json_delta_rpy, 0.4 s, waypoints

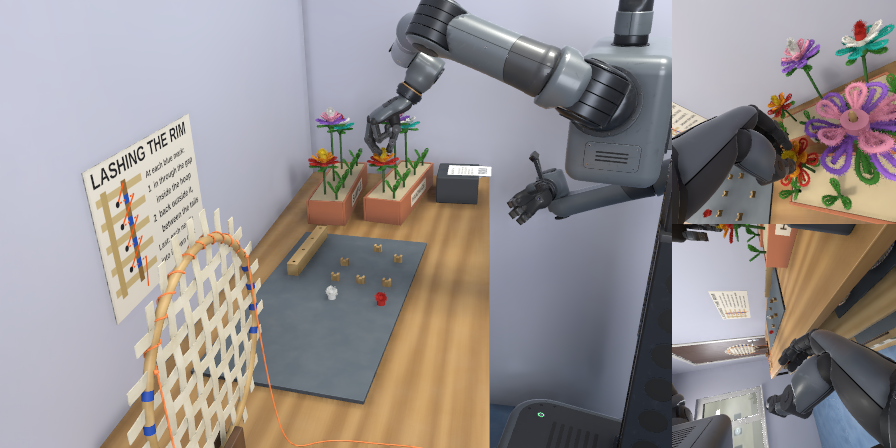R 217 -57 941, -34 83 44, 64 55 -53, 50, tips 17 13 124, 27 79 125, 6 80 125, -16 80 121. L 576 1 1041, 0 1 -100, -82 -57 0, 11, tips 17 -32 123, 25 -61 124, 6 -59 124, -14 -42 57. Base. Camera -26 1328 1491, 45 -79 -41, -88 -47 -5

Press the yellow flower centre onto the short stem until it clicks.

{"right": {"position": {"x": 0.4, "y": 0.0, "z": 0.2}, "thumb": {"thumb_x": 0.1, "thumb_y": -0.6, "thumb_z": 0.0}, "index": {"index_x": 0.0, "index_y": -0.5, "index_z": 0.0}, "middle": {"middle_x": 0.0, "middle_y": 0.4, "middle_z": 0.0}, "ring": {"ring_x": -0.3, "ring_y": -0.4, "ring_z": 0.0}}, "left": {"position": {"x": 0.0, "y": -0.1, "z": 3.5}, "rotation": {"roll": 0.0, "pitch": 0.2, "yaw": -0.1}, "grip": 0.00, "thumb": {"thumb_x": 2.5, "thumb_y": -21.6, "thumb_z": -8.0}, "index": {"index_x": -1.0, "index_y": 13.4, "index_z": -5.0}, "middle": {"middle_x": 0.0, "middle_y": 8.4, "middle_z": -3.9}, "ring": {"ring_x": 0.2, "ring_y": 0.8, "ring_z": 0.4}}}
